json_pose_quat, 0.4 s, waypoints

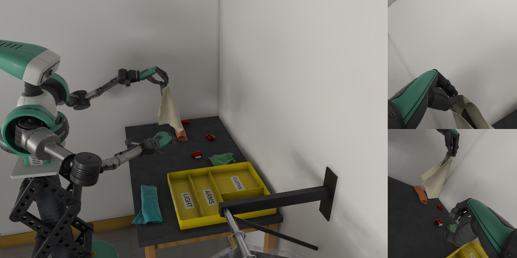R 545 -12 180, 35 45 -82, 52 63 58, 36, tips 15 21 124, 21 72 126, 4 72 125, -13 73 122, -28 75 109. L 593 265 400, 79 -9 -61, -61 7 -79, 0, tips 13 -36 125, 20 -50 125, 4 -51 125, -12 -47 122, -27 -49 109. Base. Camera 407 -1528 1069, 16 87 -47, 98 -19 -3
{"right": {"position": [0.545, -0.012, 0.180], "rotation": [0.095, 0.320, 0.898, 0.286], "gripper": 0.036, "thumb": [0.015, 0.021, 0.124], "index": [0.021, 0.072, 0.126], "middle": [0.004, 0.072, 0.125], "ring": [-0.013, 0.073, 0.122], "little": [-0.028, 0.075, 0.109]}, "left": {"position": [0.593, 0.265, 0.400], "rotation": [0.294, -0.598, 0.670, -0.327], "gripper": 0.000, "thumb": [0.013, -0.036, 0.125], "index": [0.020, -0.050, 0.125], "middle": [0.004, -0.051, 0.125], "ring": [-0.012, -0.047, 0.122], "little": [-0.027, -0.049, 0.109]}, "base": [0.000, 0.000, 0.000]}

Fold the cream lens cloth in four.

{"right": {"index": [0.021, 0.073, 0.126], "middle": [0.004, 0.073, 0.125]}, "left": {"thumb": [0.016, -0.057, 0.117], "index": [0.019, -0.039, 0.120], "middle": [0.005, -0.046, 0.123], "little": [-0.027, -0.050, 0.109]}}
